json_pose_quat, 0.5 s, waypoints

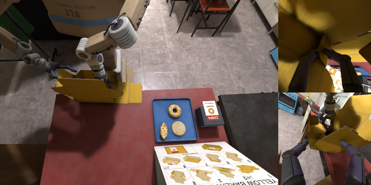R 301 -160 88, 40 91 -12, 82 -30 49, 91, tips 0 -54 146, 0 53 147. L 432 72 53, 56 17 -81, -63 72 -28, 0, tips 0 2 142, 0 -9 147. Base. Camera 713 211 800, -37 6 -93, 5 100 5
{"right": {"position": [0.301, -0.160, 0.088], "rotation": [0.206, -0.502, -0.557, -0.629], "gripper": 0.091, "thumb": [0.000, -0.054, 0.146], "index": [0.000, 0.053, 0.147]}, "left": {"position": [0.432, 0.072, 0.053], "rotation": [0.304, -0.371, 0.877, -0.032], "gripper": 0.000, "thumb": [0.000, 0.002, 0.142], "index": [0.000, -0.009, 0.147]}, "base": [0.000, 0.000, 0.000]}

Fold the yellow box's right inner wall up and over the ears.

{"right": {"position": [0.320, -0.136, 0.091], "rotation": [0.200, -0.415, -0.623, -0.632], "gripper": 0.110, "thumb": [0.000, -0.061, 0.146], "index": [0.000, 0.065, 0.146]}, "left": {"position": [0.431, 0.071, 0.044], "rotation": [0.299, -0.378, 0.876, -0.029], "thumb": [0.000, -0.015, 0.132], "index": [0.000, 0.027, 0.123]}}
